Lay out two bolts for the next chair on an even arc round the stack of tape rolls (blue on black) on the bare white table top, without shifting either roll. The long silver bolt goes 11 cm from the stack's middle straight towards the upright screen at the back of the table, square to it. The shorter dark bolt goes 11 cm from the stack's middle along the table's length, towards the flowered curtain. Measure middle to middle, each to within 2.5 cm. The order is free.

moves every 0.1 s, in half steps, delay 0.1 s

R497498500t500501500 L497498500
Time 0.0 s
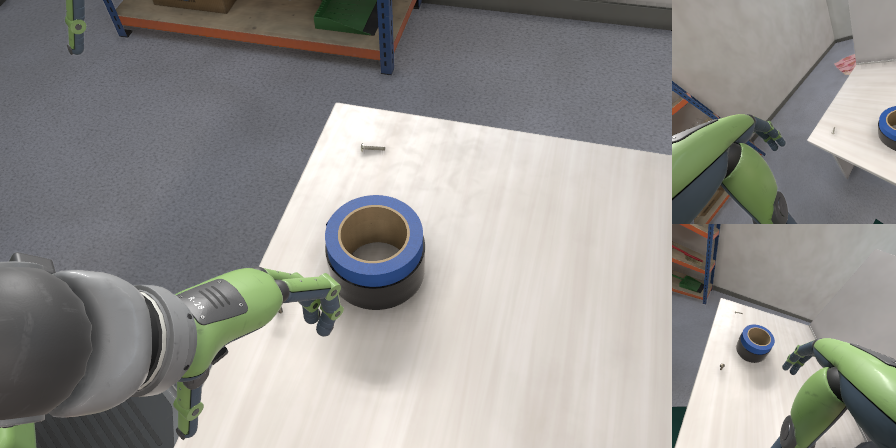C554 R472625304500600500575500567118t515472641i523610644m506610644e367541264 L433604402500600500425500433118t515527641i523390644m506390644e318537401

R499500504499496502500t500506502i500494500m500494500
R500502510499488504500t500511502i500488500m500488500
R501508518500478507500t500511504i500488500m500488500
R502512524502468511500t500512501i500488500m500488500
R503516532501460516500t500509499i500488500m500488500
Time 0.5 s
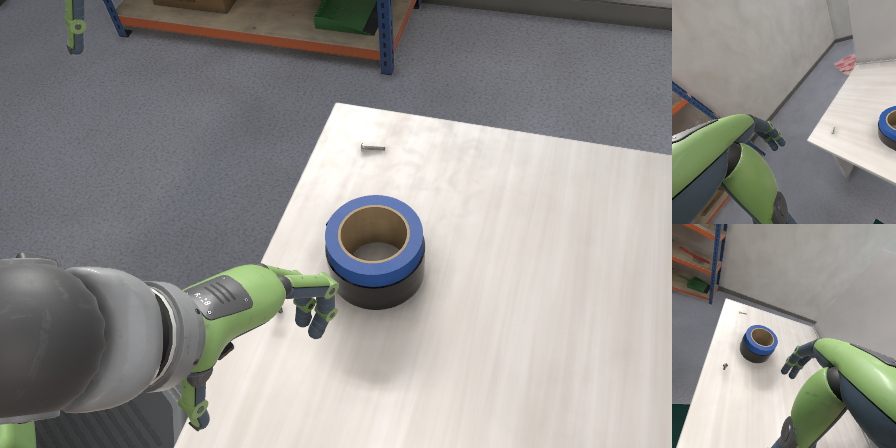C554 R472626306497600500569502572099t515484645i523598644m506598644e372541263 L433604402500600500425500433118t515527641i523390644m506390644e318537401

R504520541500456517500t500505498i500488500m500488500
R505524549500454517500t500505500i500488500m500488500
R505528554500454517500t500506501i500488500m500488500
R505532559500452517500i500488500m500488500
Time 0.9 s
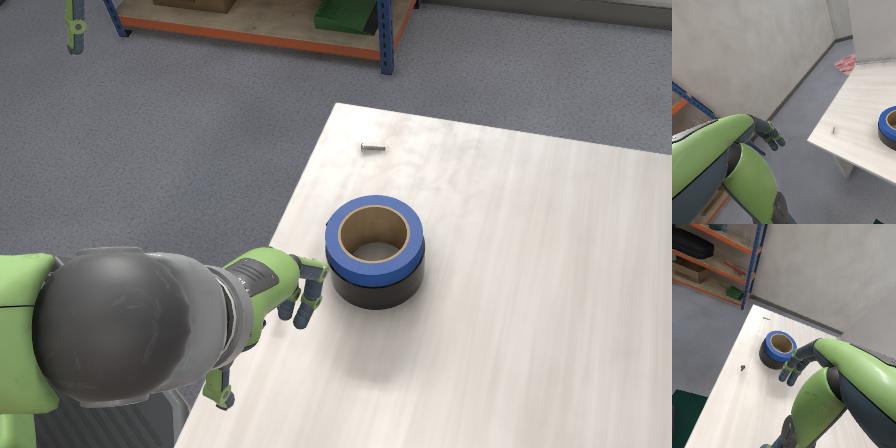C554 R473629312488599498549508587077t515490646i523582644m506582644e386540267 L433604402500600500425500433118t515527641i523390644m506390644e318537401

R506534562500452517500t500507499i500488500m500488500
R505536566500452517500t500507501i500494500m500489500
R505536566500454517500t500510502i500495500m500495500
R504536568500454517500t500512502i500496500m500497500
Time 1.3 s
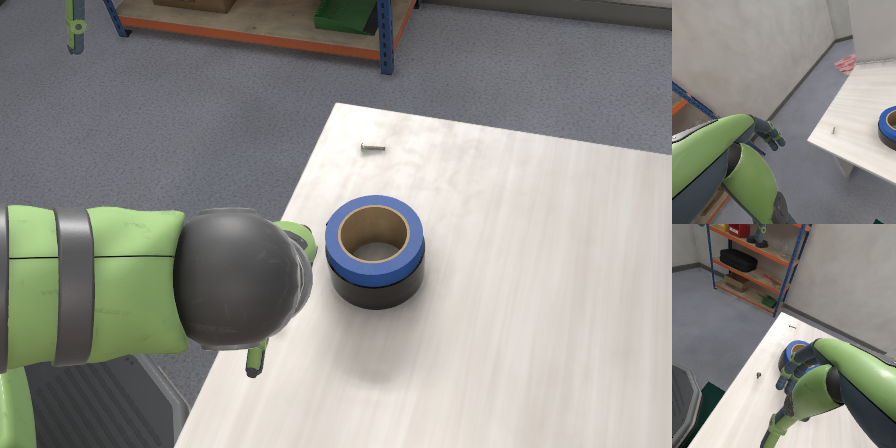C554 R474635322479598493524512596053t515500645i523569644m506567644e401541276 L433604402500600500425500433118t515527641i523390644m506390644e318537401

R505536566500454517500t500511501
R503538565500454517500t500510500
R503538565500454517500t500504501i500495499m500497499
R503538565501454516500t500501500i500500499m500499500
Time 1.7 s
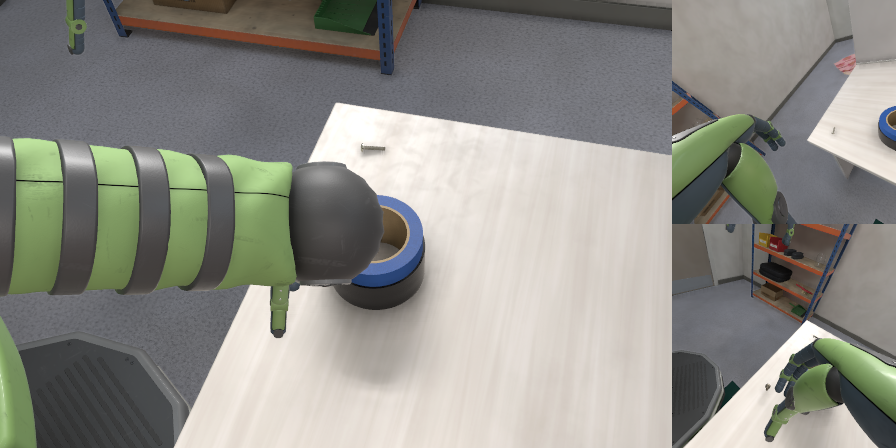C554 R474641332473595486497514599036t515514646i523565644m506565644e416544288 L433604402500600500425500433118t515527641i523390644m506390644e318537401

R503538565501454516500t500503500i500499499
R501536561500454517500t500512501i499495499m500498499
R502534557500454517500t499501500i500501501m500501500
R501530551500454517500t499498499i500503501
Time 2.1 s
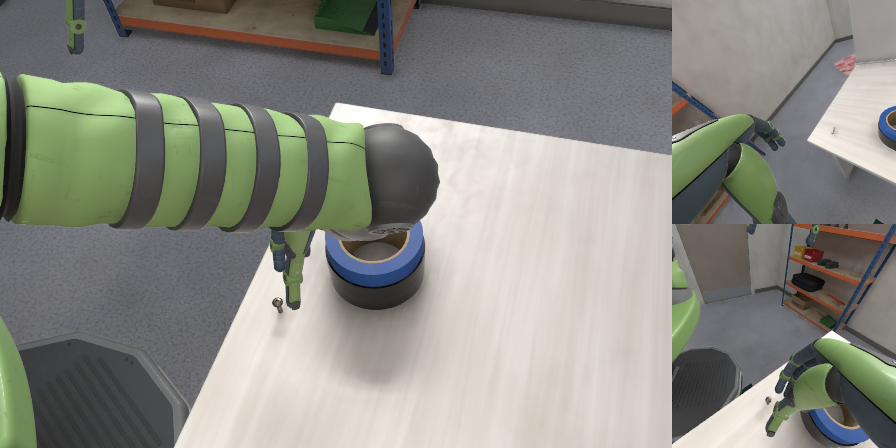C554 R475647342469592478470512595026t515521648i523561643m506563643e428551300 L433604402500600500425500433118t515527641i523390644m506390644e318537401

R499528544500454517500t500495499
R498526539500454517500
R497524533500454517500
R498520526501458516500
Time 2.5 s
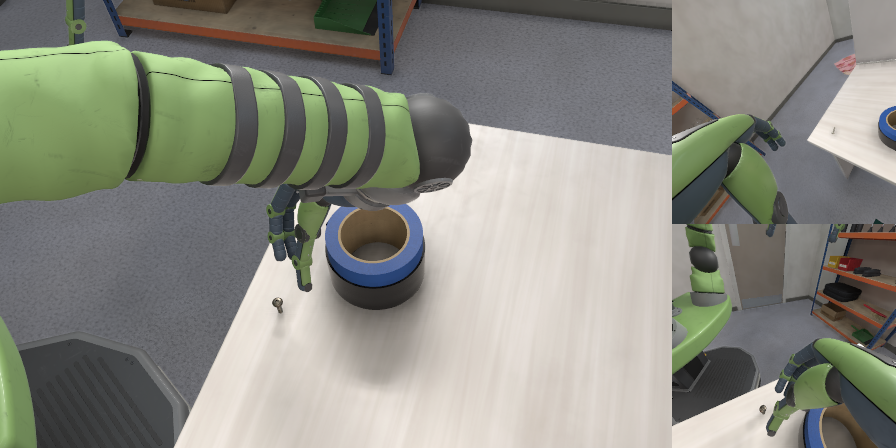C554 R475652349466589469445508583034t515516647i523565644m506565644e438559310 L433604402500600500425500433118t515527641i523390644m506390644e318537401

R497516518500466513500
R496510509498476509500
R496504505499488504500
R496500502
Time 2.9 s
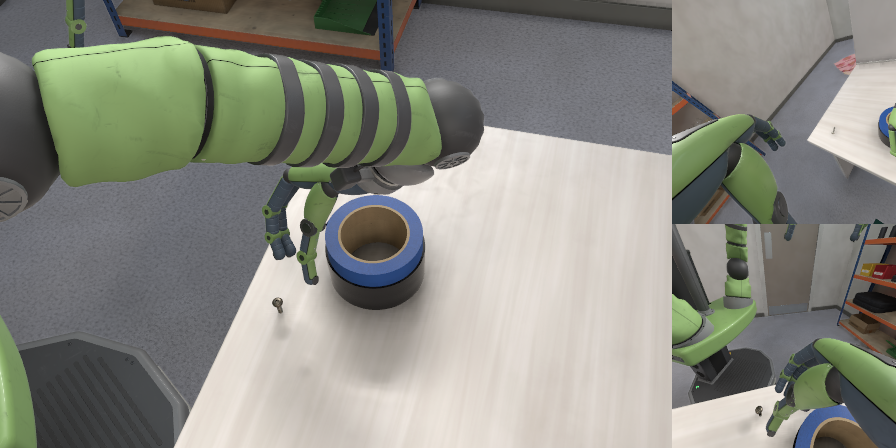C554 R475655351467587463430504572034t515516647i523565644m506565644e442564316 L433604402500600500425500433118t515527641i523390644m506390644e318537401

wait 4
R497496500
R496496499
hold
hold
hold
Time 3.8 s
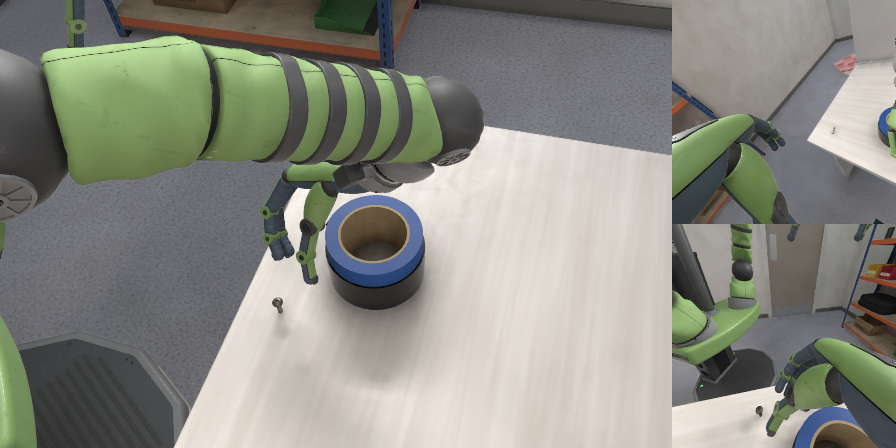C554 R475655351466587463430503571034t515516647i523565644m506565644e442563316 L433604402500600500425500433118t515527641i523390644m506390644e318537401

R489506494t500503500i500497500m500497500
R480516487t500505500i500495500m500495500
R470532477t500505500
R463540472t500504500m500499499
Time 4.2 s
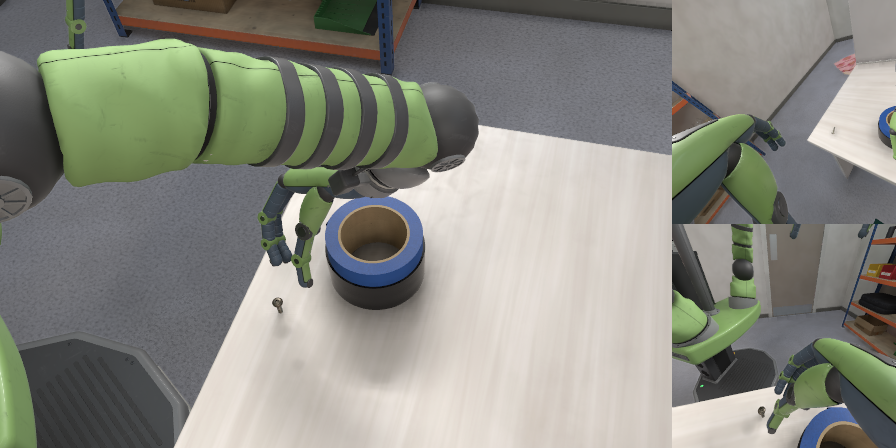C554 R473657350466586463430503571025t515521647i523561644m506561644e441563314 L433604402500600500425500433118t515527641i523390644m506390644e318537401

R468542473500498500500t500501500m500499500
R474536478
R482528484
R487520490
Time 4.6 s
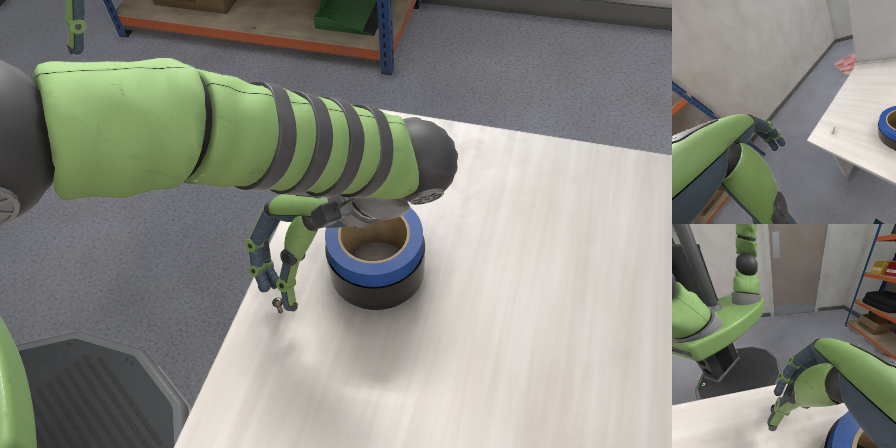C554 R468664346467586462429503571023t515522647i523560644m506560644e441562313 L433604402500600500425500433118t515527641i523390644m506390644e318537401

hold
hold
hold
Rt500503500i500498500m500497500
Rt500505500i500495500m500495500
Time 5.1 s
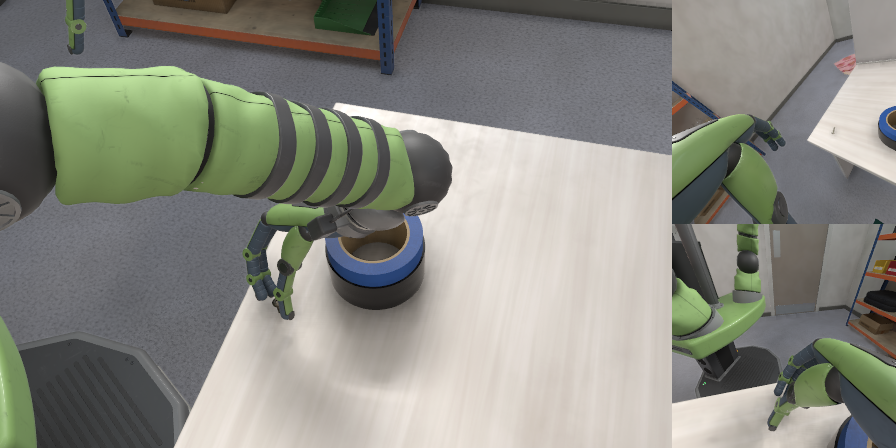C554 R468665345467586462429503571023t515522647i523560644m506560644e441562313 L433604402500600500425500433118t515527641i523390644m506390644e318537401

Rt500505500m500495500
Rt500505500i500495500m500495500
Rt500504499i500495500m500495500
Rt500504499i500495500m500495500
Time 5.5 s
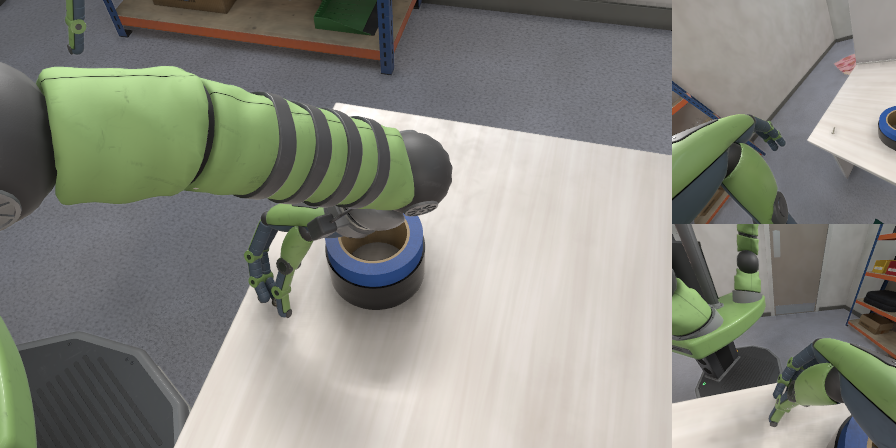C554 R468665345467586462429503571011t515528647i523554644m506553644e441562313 L433604402500600500425500433118t515527641i523390644m506390644e318537401

Rt500505500i500495500m500495500
Rt499499500i500495500m500500499
Ri500494499m500501499
Rt500503500i500499499m500498499
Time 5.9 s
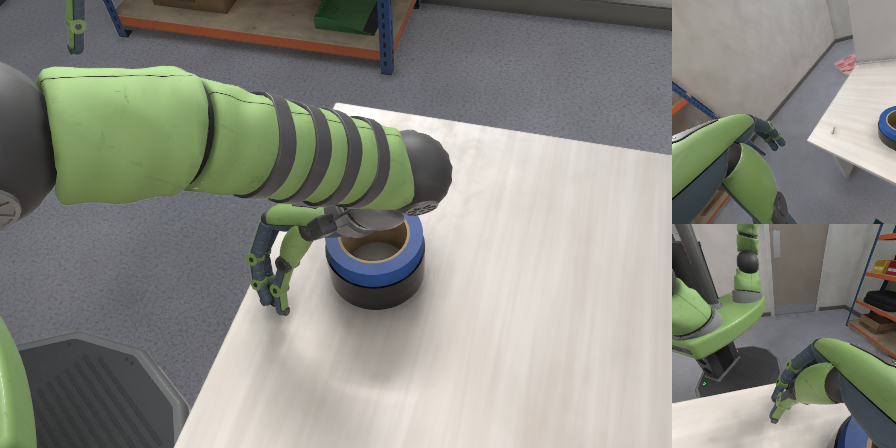C554 R468665345467586462429503571006t515529646i523549644m506551644e441562313 L433604402500600500425500433118t515527641i523390644m506390644e318537401

Rt500506500i499499499
Ri499499499
Rt500504500
hold
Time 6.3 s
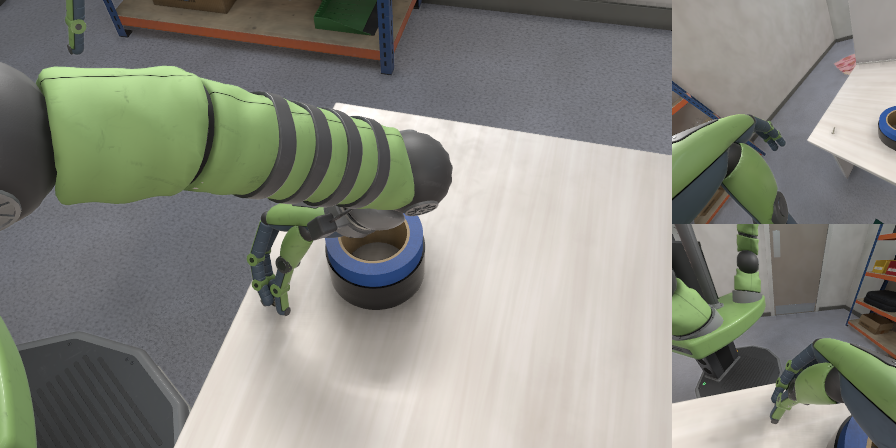C554 R468665345467586462429503571005t515530646i523549644m506550644e441562313 L433604402500600500425500433118t515527641i523390644m506390644e318537401

hold
R498492499
R500482497
R500472493
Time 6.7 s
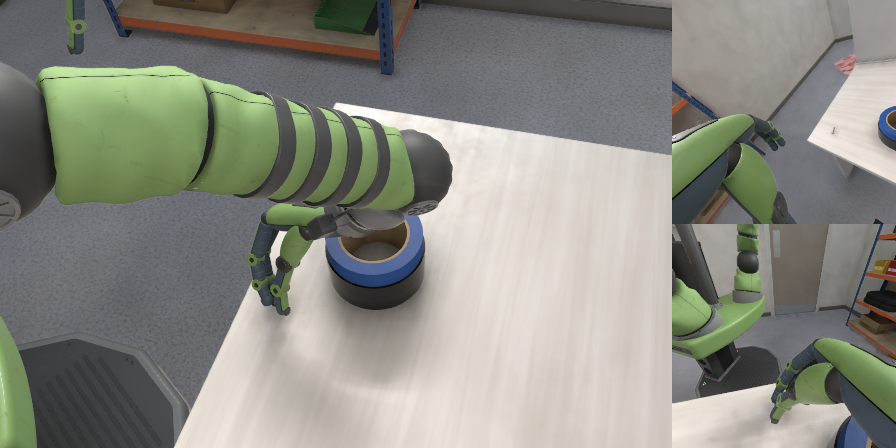C554 R468664345467586462429503571005t515530646i523549644m506550644e441562312 L433604402500600500425500433118t515527641i523390644m506390644e318537401

R503466490
R502468487
R504474485
R501482488
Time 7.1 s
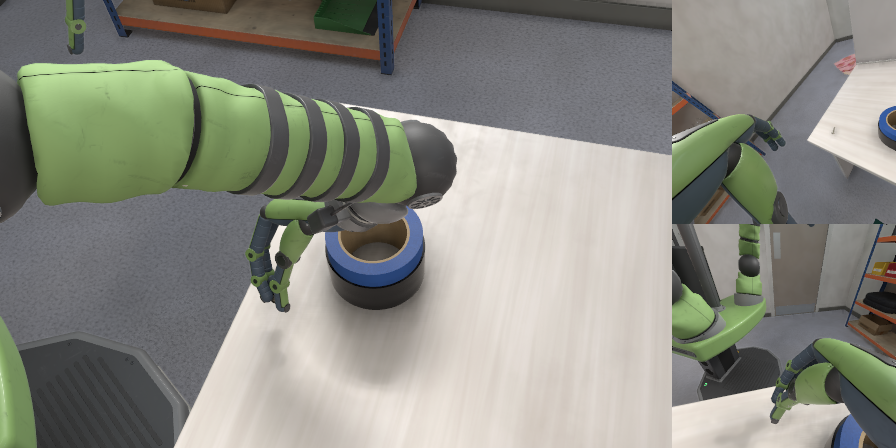C554 R469660343467587463429503571005t515530646i523549644m506550644e439560311 L433604402500600500425500433118t515527641i523390644m506390644e318537401

hold
hold
hold
hold
R504498491505498494500
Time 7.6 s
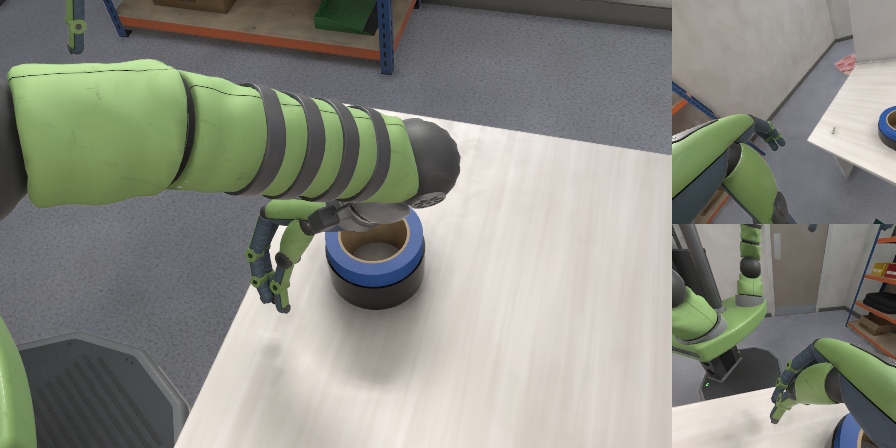C554 R469659342467586462429503571005t515530646i523549644m506550644e439560310 L433604402500600500425500433118t515527641i523390644m506390644e318537401

R513498480510498487500
R524498465517496478500
R534498455520494470500
R550498447525492464500
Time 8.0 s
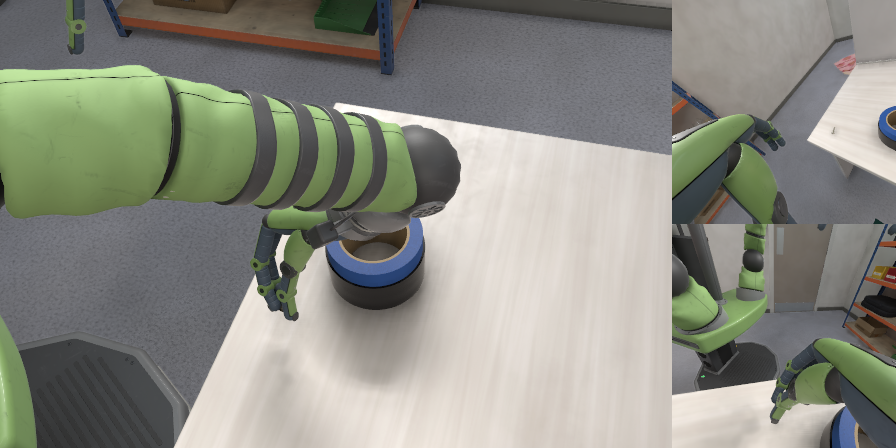C554 R473659338476592469428505570005t515530646i523549644m506550644e437557305 L433604402500600500425500433118t515527641i523390644m506390644e318537401

R564502445529492462500m500497499
R573508453529492462500
R573516467528492463500
R553528483523492467500
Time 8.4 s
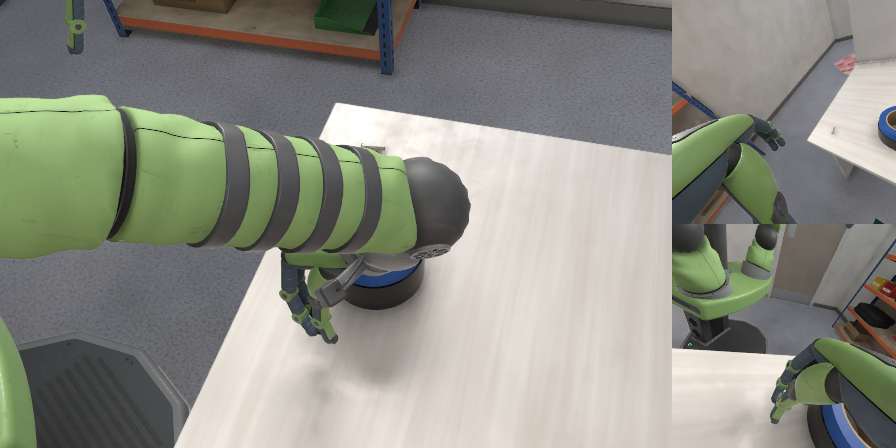C554 R484661332494598481427509568004t515530646i523549644m506550644e434555299 L433604402500600500425500433118t515527641i523390644m506390644e318537401

R528536493518494473500
R502534497e496496495
R488528496506498492500e496496499
R485518496
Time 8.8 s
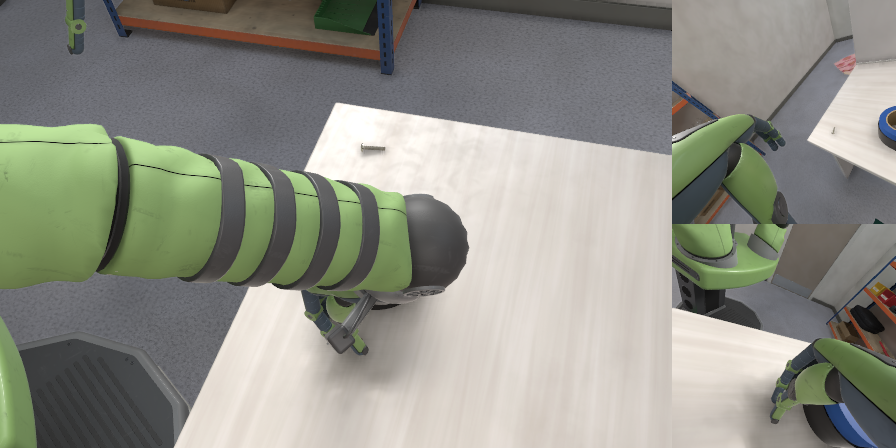C554 R489667331508599491426512566004t515530646i523548644m506549644e433555296 L433604402500600500425500433118t515527641i523390644m506390644e318537401

R487512498t499503500i500499500m500498499
R490506497t499500500i500501500m500499500
Rt500498500m500501500
Rt501497500i500503500m500503500
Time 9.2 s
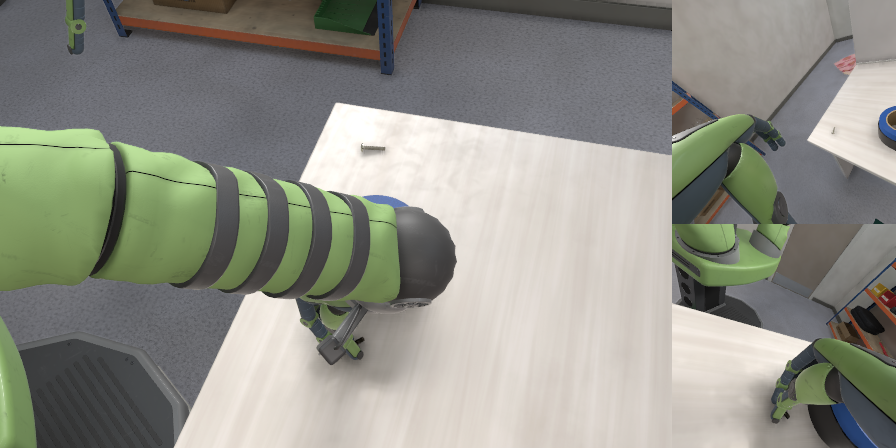C554 R488668330509599492426512566004t514530646i523548643m506549643e433554295 L433604402500600500425500433118t515527641i523390644m506390644e318537401

Rt501497500i500503500m500504500
Rt500497500i500504500m500504500
Rt500494500i500507500m500507500
Ri500508500m500507500
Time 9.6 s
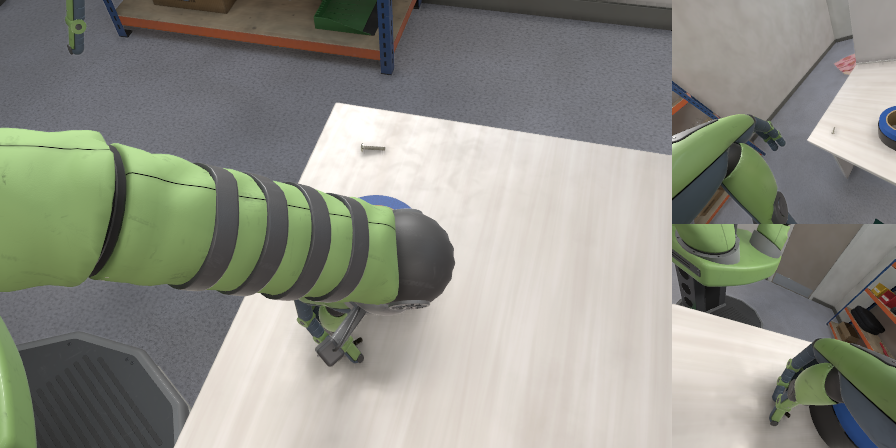C554 R487669330509599492426512566013t515526646i523553643m506554643e433554295 L433604402500600500425500433118t515527641i523390644m506390644e318537401

hold
hold
Rt500499500i500501501
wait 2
R499482502t500497500i500503500m500502500
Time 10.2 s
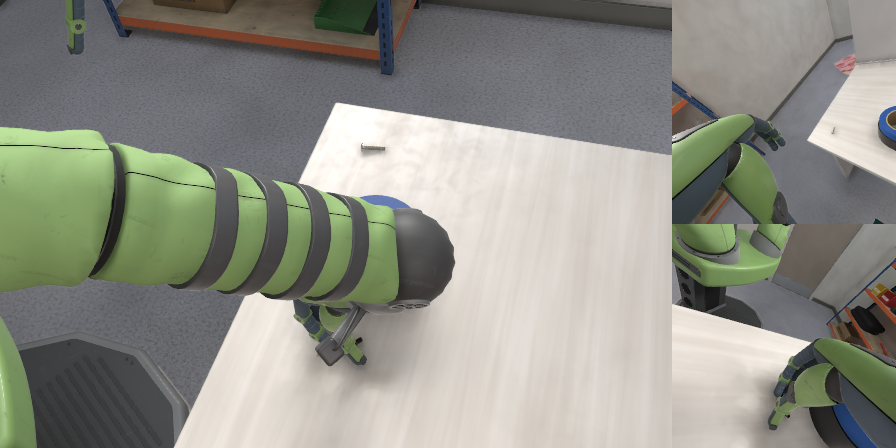C554 R487669330509599492426512566021t515523647i523558644m506559643e433554295 L433604402500600500425500433118t515527641i523390644m506390644e318537401

R499464504i501504500
R500436513t500498500
R501414526t500502500i500498500m500498500
R503396542500502500500t500504500m500499500
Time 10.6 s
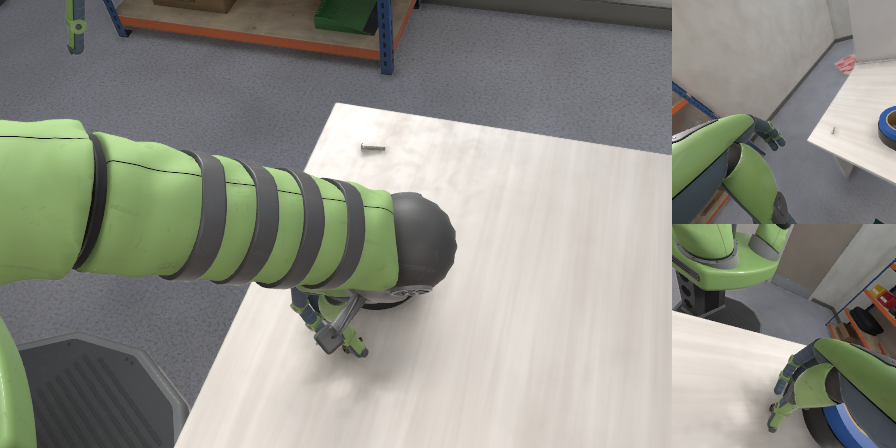C554 R488661332509599492426512566025t515521647i523562644m506561643e430552295 L433604402500600500425500433118t515527641i523390644m506390644e318537401

R504386558t500502500i500498500m500499500
R507386573500504500500t500502500i500499500m500499500
R509390584t500499500
R510402596500504500500t500499500
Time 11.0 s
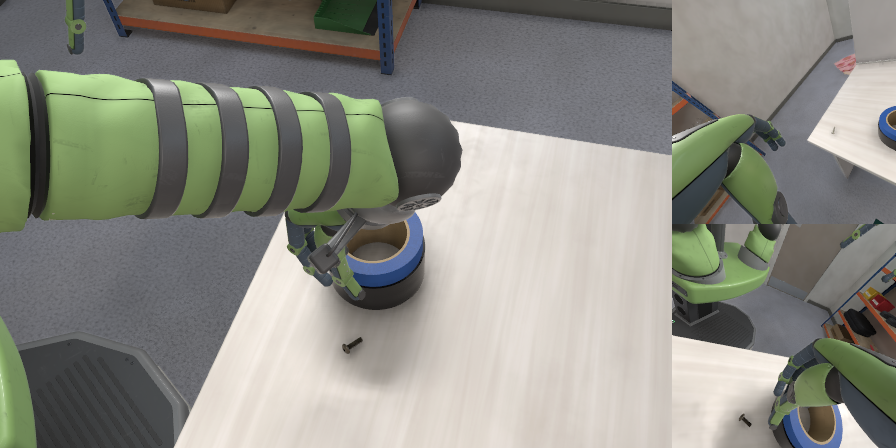C554 R489643343509599492427512567021t515523647i523559644m506559643e427550296 L433604402500600500425500433118t515527641i523390644m506390644e318537401

R510412606500504500500
R510428616
R513442622501506498500
R512460630501506498500
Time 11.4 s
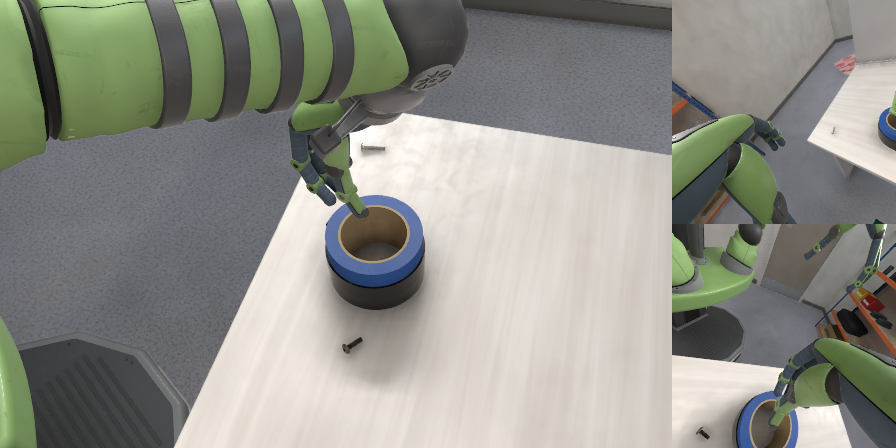C554 R491630360508599491429512569021t515523647i523559644m506559643e429551304 L433604402500600500425500433118t515527641i523390644m506390644e318537401

R514478634501506498500
R515498636500506500500
R513516635500506500500
R514534631500506500500
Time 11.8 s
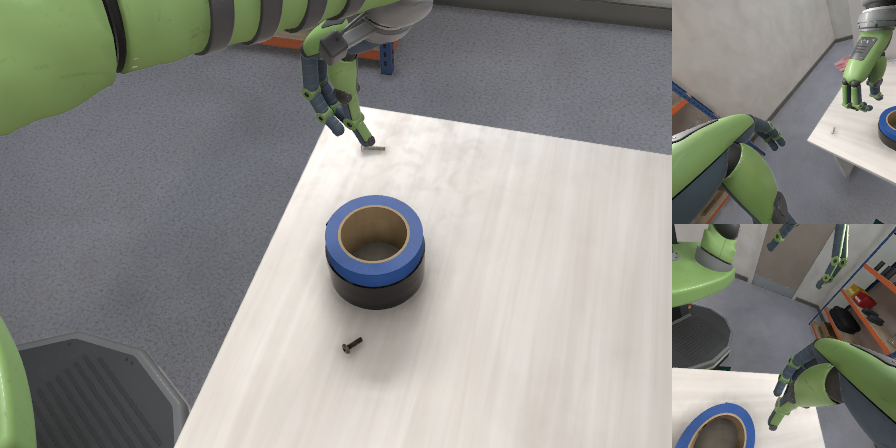C554 R494629382508599491431512572021t515523647i523559644m506559643e435557317 L433604402500600500425500433118t515527641i523390644m506390644e318537401

R513548625501506498500
R513560618e531562591
R511568608501504498500
R508568592
